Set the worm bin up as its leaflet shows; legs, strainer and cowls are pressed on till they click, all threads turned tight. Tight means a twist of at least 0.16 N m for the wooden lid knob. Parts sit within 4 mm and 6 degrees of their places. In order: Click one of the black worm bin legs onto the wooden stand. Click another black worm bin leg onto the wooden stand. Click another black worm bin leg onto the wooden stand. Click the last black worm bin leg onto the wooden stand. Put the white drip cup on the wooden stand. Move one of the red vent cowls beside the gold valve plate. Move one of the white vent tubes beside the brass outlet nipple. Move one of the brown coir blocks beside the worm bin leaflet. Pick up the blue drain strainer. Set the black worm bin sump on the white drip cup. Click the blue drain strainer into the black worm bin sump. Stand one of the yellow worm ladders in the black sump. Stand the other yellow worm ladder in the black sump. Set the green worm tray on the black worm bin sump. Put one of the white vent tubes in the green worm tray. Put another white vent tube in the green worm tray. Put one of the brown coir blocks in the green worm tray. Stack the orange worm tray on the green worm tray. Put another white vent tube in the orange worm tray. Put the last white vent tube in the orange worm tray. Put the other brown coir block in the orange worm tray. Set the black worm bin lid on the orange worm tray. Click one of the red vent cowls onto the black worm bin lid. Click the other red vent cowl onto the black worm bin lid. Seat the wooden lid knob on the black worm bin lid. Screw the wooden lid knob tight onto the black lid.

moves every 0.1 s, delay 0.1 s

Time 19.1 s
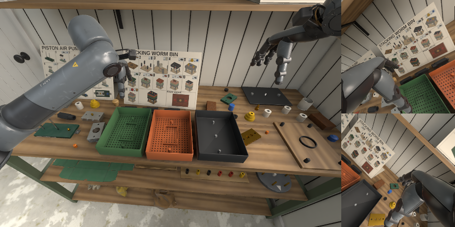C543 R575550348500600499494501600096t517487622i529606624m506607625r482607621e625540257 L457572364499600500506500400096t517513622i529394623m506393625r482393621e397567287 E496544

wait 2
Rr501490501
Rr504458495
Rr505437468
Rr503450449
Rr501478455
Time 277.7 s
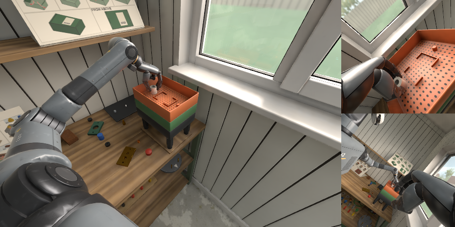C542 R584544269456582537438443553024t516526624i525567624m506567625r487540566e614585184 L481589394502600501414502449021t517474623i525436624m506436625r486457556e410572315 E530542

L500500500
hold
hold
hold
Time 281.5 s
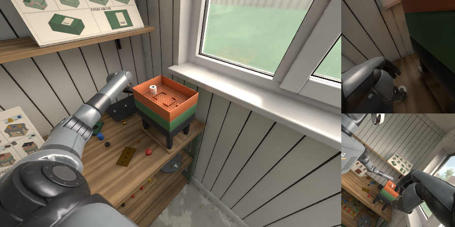C542 R584544269456582537438443553024t516526624i525567624m506567625r487540566e614585184 L461632418518597486438499421048t517486623i526421625m506421625r487460567e424585320 E530542

hold
hold
L498513502
L495527504501499500500
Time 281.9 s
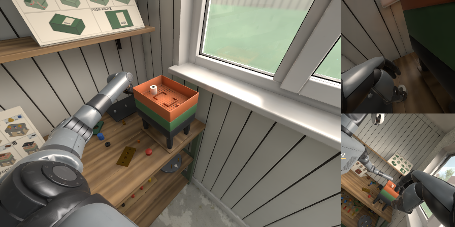C541 R584544269456582537438443553024t516526624i525567624m506567625r487540566e614585184 L460634419518597486439500421048t517486623i526421625m506421625r487460567e425585320 E530542

L496529503
L497523502
L499515500
L500508500
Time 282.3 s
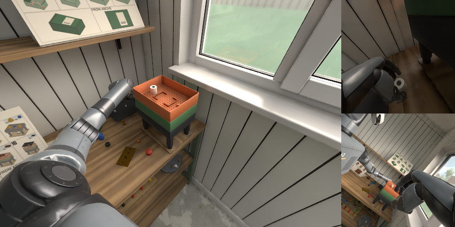C542 R584544269456582537438443553024t516526624i525567624m506567625r487540566e614585184 L459645419518597487439500421048t517486623i526421625m506421625r487460567e429587320 E530542

hold
hold
hold
hold
Lt500495501i500505500m500506500
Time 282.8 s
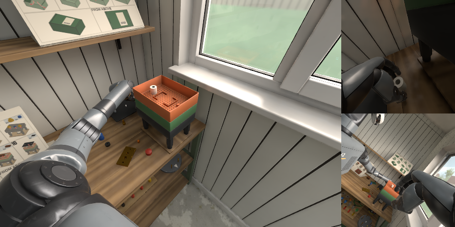C542 R584544269456582537438443553024t516526624i525567624m506567625r487540566e614585184 L459646420518598487439500421048t517486623i526421625m506421625r487460567e429588320 E530542

hold
Lt500495500i500505500m500506500
Lt500495500i499506500m500506500
Lt500495500m500506500
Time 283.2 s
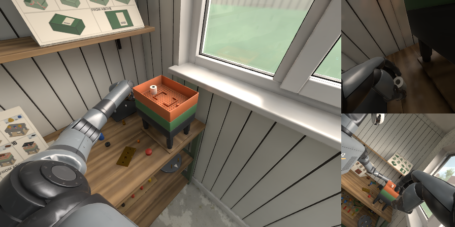C542 R584544269456582537438443553024t516526624i525567624m506567625r487540566e614585184 L459646420518598487439500421035t517480624i526428625m506429625r487460567e429588321 E530542

Lt500496500i499506500m500506500
Lt500495500i499506500m500506500
Lt500495500i499506500m500506500
Lt500499500i499506500m500501500
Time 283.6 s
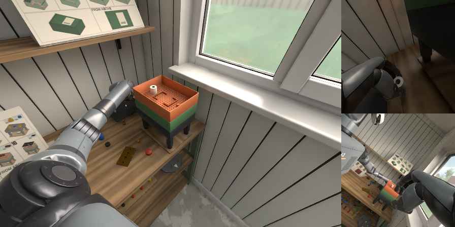C542 R584544269456582537438443553024t516526624i525567624m506567625r487540566e614585184 L459645420518598487439500421025t517477624i525434625m506435626r487460567e429588321 E530542

Lt501488497i500506498m500506497r500500499
Lt502475492i499510496m500511494r500500497
Lt503470490i499512495m500513494
Lt503472491r500500497
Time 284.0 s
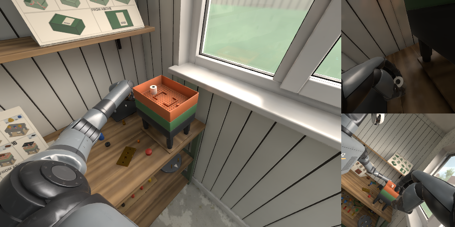C542 R584544269456582537438443553024t516526624i525567624m506567625r487540566e614585184 L459646420518598487439500421022t517474623i525435625m506436625r487460564e429588320 E530542

Lt503472490i499515495m500514494r500500497
Lm500515494r500500497
Lt503471490r500500497
Li499516495r500500497
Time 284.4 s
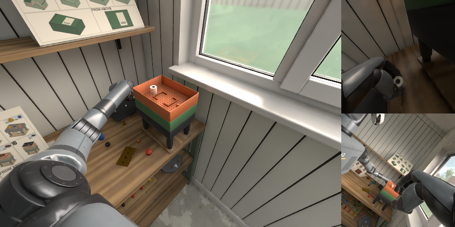C542 R584544269456582537438443553024t516526624i525567624m506567625r487540566e614585184 L459646420518598487439500421022t517474623i525435625m506436625r487460561e429588321 E530542

L495494500500499499500t504470489m500516493
L486484500501498497500t504469489r500499498
L475472499503493494500i499517495
L467462497505487489500
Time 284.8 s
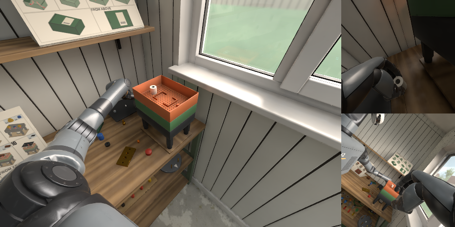C542 R584544269456582537438443553024t516526624i525567624m506567625r487540566e614585183 L453639420523597490443505418022t516474623i525435625m506436625r487459558e423587317 E530542

L466454497508483486500i499517494r500499499
L471449498512481485500
L485446501514482489500
L503445504515487496500
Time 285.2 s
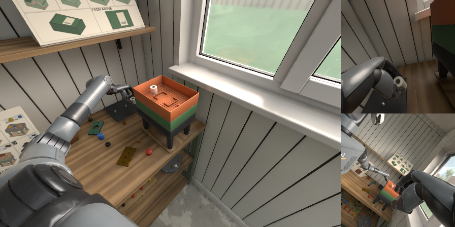C541 R584544269456582537438443553024t516526624i525567624m506567625r487540566e615585184 L443617420540591514469528409022t516474624i525435625m506436625r487458557e408589304 E530542

L518447507515492501500
L528452507515495504500
L533457505514496506500
L536458502512497507500
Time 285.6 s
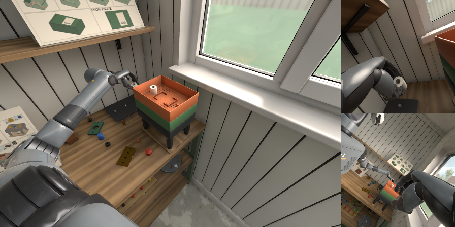C542 R584544269456582537438443553024t516526624i525567624m506567625r487540566e614585184 L453596423533587537475545414022t516474624i525435625m506436625r487458557e406588302 E530542

L538457498509498508500
L539455495507499509500
L539454491502501508500
L537454485496503507500
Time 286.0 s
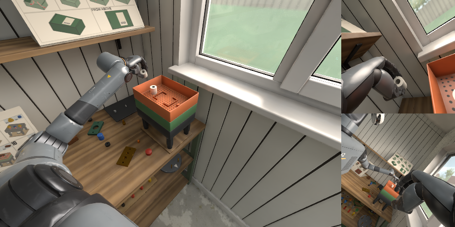C542 R584544269456582537438443553024t516526624i525567624m506567625r487540566e614585184 L469577422522587545470550418022t516474624i525435625m506436625r487458557e410585309 E530542

L535455478490506507500
L532459472487509506500
L531464465487511506500
L532471459489514506500
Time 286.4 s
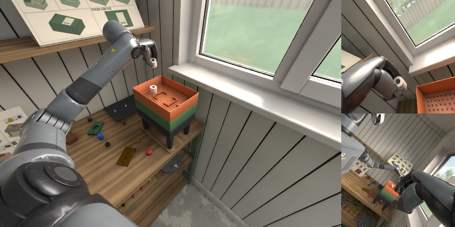C542 R584544269456582537438443553024t516526624i525567624m506567625r487540566e614585184 L483560409517595528457533416022t516474624i525435625m506436625r487458557e414571318 E530542

L533479455492516505500
L534488452495517505500
L533501452496517505500e503496503
L532514455496517505500e502502501
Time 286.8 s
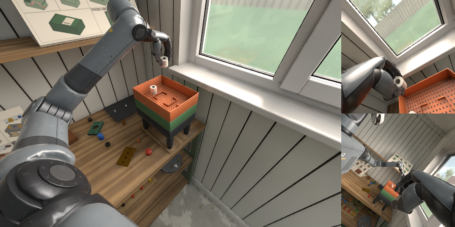C542 R584544269456582537438443553024t516526624i525567624m506567625r487540566e614585184 L498555388514598516436521427022t516474624i525435625m506436625r487458557e416567321 E530542

L529526459494519504500e503509500
L526536462490520503500
L518539467486518501500
L508538475483513499500
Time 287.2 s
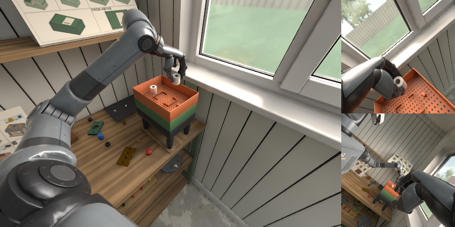C542 R584544269456582537438443553024t516526624i525567624m506567625r487540566e614585184 L508569371511599499417509445022t516474624i525435625m506436625r487458557e417571321 E530542

L502534484486507498500
L500529492491503499500
L499520497
hold
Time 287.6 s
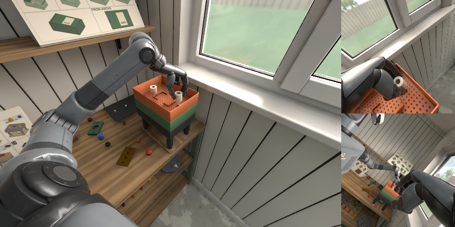C542 R584544269456582537438443553024t516526624i525567624m506567625r487540566e614585184 L509581366512598484414502450022t516474624i525435625m506436625r487458557e417577318 E530542

L500502500
hold
hold
L500501501
L500503501
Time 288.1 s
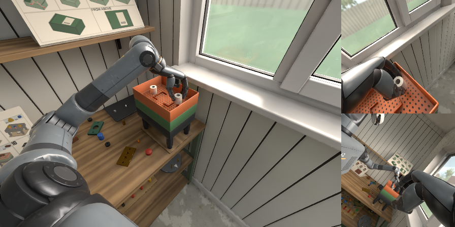C542 R584544269456582537438443553024t516526624i525567624m506567625r487540566e614585184 L509582366512598484414502450022t516474624i525435625m506436625r487458557e417578318 E530542

L500505501
L500506501
L500506501499500500500
L500505500t505469488r500499499
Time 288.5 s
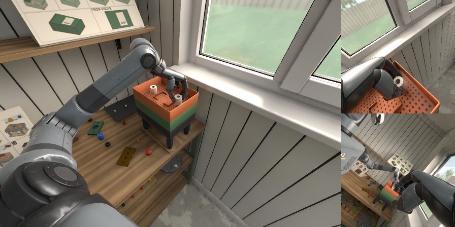C542 R584544269456582537438443553024t516526624i525567624m506567625r487540566e614585184 L509584367512598484414502450022t516474624i525435625m506436625r487458557e417578318 E530542

L500505500
L500506500
L500506500
L500505500
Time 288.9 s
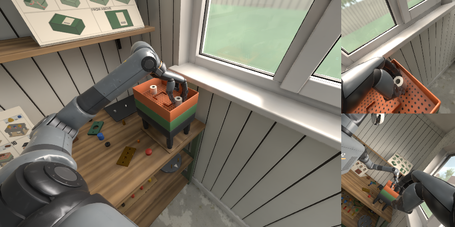C542 R584544269456582537438443553024t516526624i525567624m506567625r487540566e614585184 L509586367512598483414502450022t517474623i525435625m506436625r486457556e416579317 E530542

L500505500
L500506500
L500506499
L500506499
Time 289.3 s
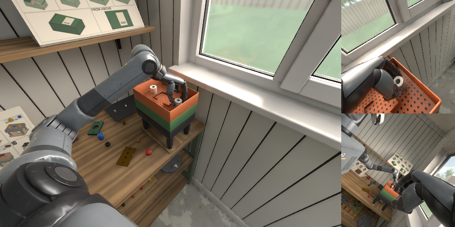C542 R584544269456582537438443553024t516526624i525567624m506567625r487540566e614585184 L509589367512598484414502450022t517474623i525435625m506436625r486457556e416580316 E530542

hold
L500500500
hold
hold
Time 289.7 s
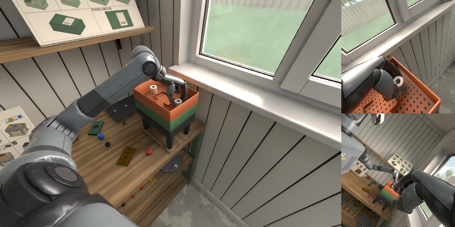C542 R584544269456582537438443553024t516526624i525567624m506567625r487540566e614585184 L509589367512598484414502450022t517474623i525435625m506436625r486457556e416580316 E530542

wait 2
L500500500
Lt502479494i499511496m500510496
L500499500t500495499i500503499m500503499
Lt500501500i500499500m500499500
Lt500501500i500499500m500498500
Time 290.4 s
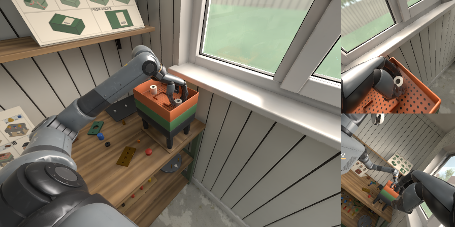C542 R584544269456582537438443553024t516526624i525567624m506567625r487540566e614585184 L509589367512598483414502450024t517475624i525434625m506435625r486457556e416580316 E530542

Lt500501500i500498500m500498500
Lt500502500i500498500m500498500
L500495500t500506500i501493500m500492500r500501503
L499482499500498500500t500510500i501489500m500488500r500501505
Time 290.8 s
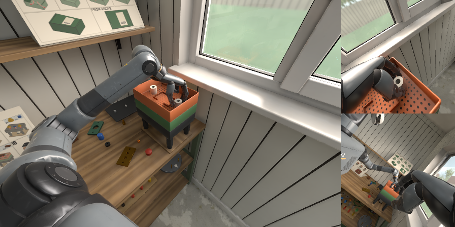C542 R584544269456582537438443553024t516526624i525567624m506567625r487540566e614585184 L509588367512598483414502450029t517478624i525431625m506432625r486457556e416580317 E530542

L497467499500494500500t500513500i501486500m500485500r500501505
L492451498499489501500t500514500i501485500m500485500r500501505
L486445498497482501500r500501505
L479455501494475501500r500501505
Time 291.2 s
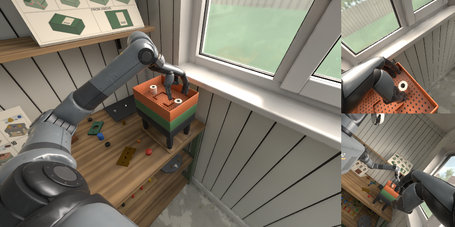C542 R584544269456582537438443553024t516526624i525567624m506567625r487540566e614585184 L506569366514598484423500436065t517494624i527413625m506413625r487459564e415572319 E530542

L473470504492471502500
L469479506491469502500
L467484508490469502500
L465487509490469502500
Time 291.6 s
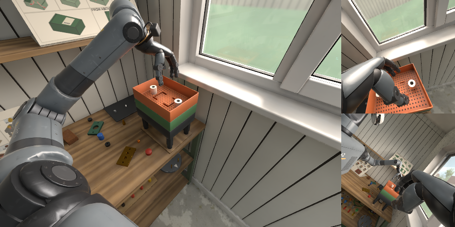C542 R584544269456582537438443553024t516526624i525567624m506567625r487540566e614585184 L495559368520596479454490412068t517496624i527411625m506411625r487460567e410563318 E530542

L462491509490469502500e485482489
L458496508489469502500e479477482
L455502506489469501500e477476478
L453511503491469502500e479489478
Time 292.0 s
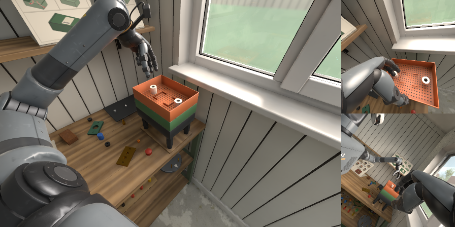C542 R584543269456582537438443553024t516526624i525567624m506567625r487540566e614585184 L476556372530592475505473404068t517496624i527411625m506411625r487460567e402555310 E530542

L453523502492470503500e481500478
Re500500500 L455536504492471503500e484508478
L458546507493472504500e485507478
L463553511495473504500e488506481
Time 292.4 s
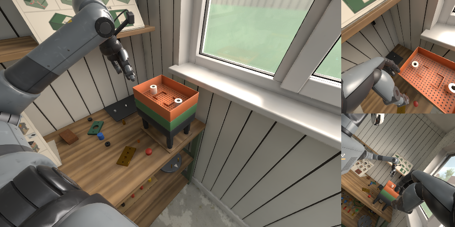C541 R584543269456582537438443553024t516526624i525567624m506567625r487540566e614585184 L459567373537591479541464416068t517496624i527411625m506411625r487460567e395557301 E530542

L469555513497476504500e493508488
L472556514497477504500
L472556515497477504500
L470556514497476504500
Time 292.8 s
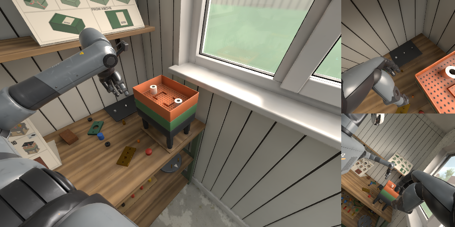C541 R584543269456582537438443553024t516526624i525567624m506567625r487540566e614585184 L445590380538592488570463439068t517496624i527411625m506411625r487460567e393560297 E530542

L467553511498475504500
L461549506497473504500
L455542499497472504500
L448534492496470504500e496506491
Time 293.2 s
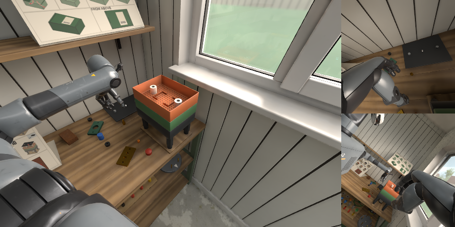C542 R584543269456582537438443553024t516526624i525567624m506567625r487540566e614585184 L429612384536593498590465473068t517496624i527411625m506411625r487460567e393564296 E530542

L444524487496469505500
L443516482497469507500
L443512480497470509500
L443511482497470510500
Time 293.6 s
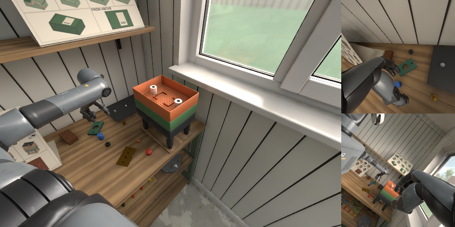C542 R584544269456582537438443553024t516526624i525567624m506567625r487540566e614585184 L405622378527596508594472518068t517496624i527411625m506411625r487460567e390566290 E530542

L445511486498470512500
L447513491499470514500
L450514494500471514500e506502511
L456513492501474514500
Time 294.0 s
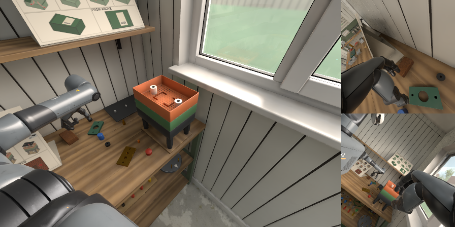C541 R584544269456582537438443553024t516526624i525567624m506567625r487540566e614585184 L380627373504599514580488559068t517496624i527411625m506411625r487460567e391568292 E530542

L465511489501478513500
L474511488501483510500
L483510491501489507500
L492505495500495504500
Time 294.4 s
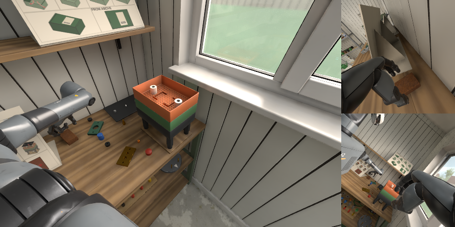C542 R584543269456582537438443553024t516526624i525567624m506567625r487540566e614585184 L365632369484598513560499580068t517496624i527411625m506411625r487460567e393571294 E530542

hold
L500500500
hold
L500504501t500496500i500503500m500504500
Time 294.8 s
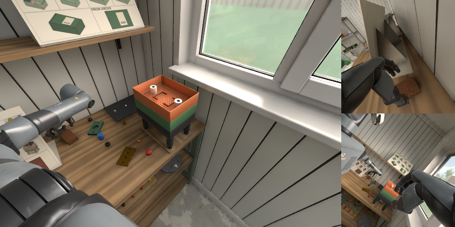C542 R584543269456582537438443553024t516526624i525567624m506567625r487540566e614585184 L364633368482597513558500582068t517496624i527411625m506411625r487460567e393571294 E530542

L500517502t500495500i500504500m500505500
L500527502500501500500i500504500m500505500
L500527502t500496500i500504500m500505500
L500521501501501500500t500496500i500504500m500505500
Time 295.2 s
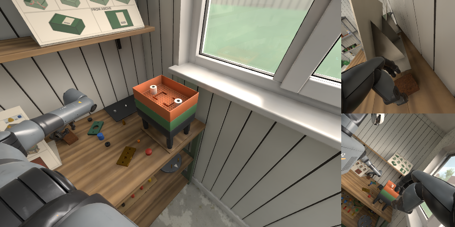C542 R584543269456582537438443553024t516526624i525567624m506567625r487540566e614585184 L363642369482597513558500581058t517491624i527416625m506417625r487460567e396576296 E530542

L500514500t500496500i500505500m500506500
L500507499t500496500i500505500m500506499
Lt500496500i500505500m500506499
Lt500501500i500505500m500501500
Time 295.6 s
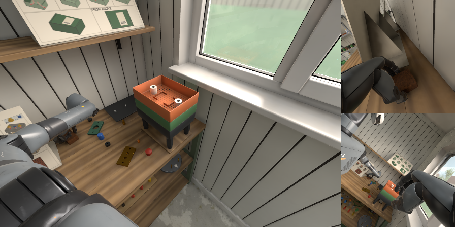C541 R584543269456582537438443553024t516526624i525567624m506567625r487540566e614585184 L363646369482597514559500581049t517488624i526422625m506423625r487460567e396578296 E530542

Li500502500
Lt500491499i500504499m500505499r500500499
Lt501477497i499509499m500510497r500500497
Lt502467493i499514497m500515495
L500500500t503468493i499515497m500515495r500500497
Lt503467492i499517497m500517495r500500497
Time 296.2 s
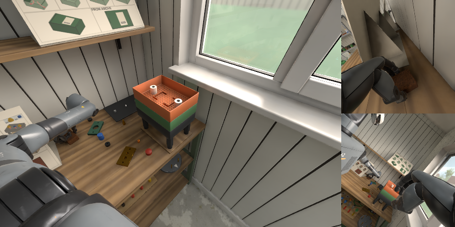C542 R584543269456582537438443553024t516526624i525567624m506567625r487540566e614585184 L363646369482597514559500581046t516486623i526424625m506424624r487460564e397578296 E530542

L501496500500501500500r500500497
L503484500499503501500r500500497
L507471502499507502500e490480494
L516464504498516502500r500499497
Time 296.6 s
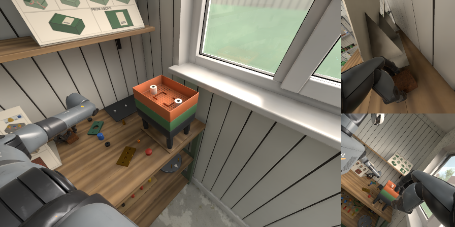C542 R584543269456582537438443553024t516526624i525567624m506567625r487540566e615585184 L365640369481597514563501578046t516486624i526424625m506424624r487460560e394574294 E530542

L526464507497524502500
L535466512497528500500
L542469517497527497500r500499498
L547472519498524497500
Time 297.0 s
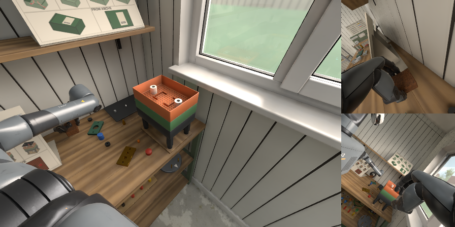C541 R584543269456582537438443553024t516526624i525567624m506567625r487540566e614585184 L377627373485598516585504552046t516486624i526424625m506424625r487459558e390563292 E530542

L550474519498521497500e503485508
L551472519498520497500e506486514
L550471519498519496500e507488514
L549471519497518495500e509488517
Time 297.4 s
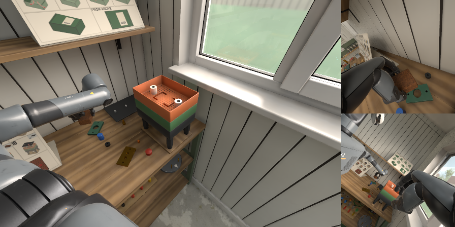C542 R584544269456582537438443553024t516526624i525567624m506567625r487540566e614586184 L399616381494599516597502522046t516486624i526424625m506424624r486458556e393558297 E530542

L549469518497519495500e510489517
L548466518496520496500e511483517
L547464517496523496500e513481518
L543462514495525496500e510488513
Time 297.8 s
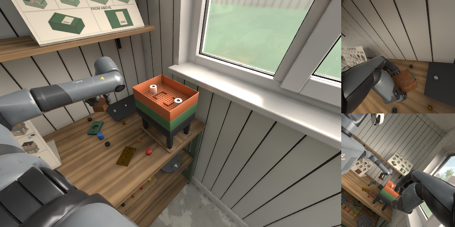C542 R584543269456582537438443553024t516526624i525567624m506567625r487540566e614585184 L421601389504599511600497493046t516486624i526424625m506424624r486458556e398551304 E530542

L540460511494527496500e510495513
L534461507493529497500e507495509
L527465503493530498500t505467492r500499500e504490504
L521469499493530499500
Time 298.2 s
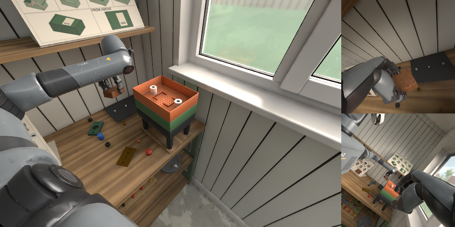C542 R584544269456582537438443553024t516526624i525567624m506567625r487540566e614586184 L437586392510599497588490454046t516486624i526424625m506424624r486458556e401548308 E530542

L517471496493529499500
L514475494493530499500
L514480492493530500500
L516485490492530500500
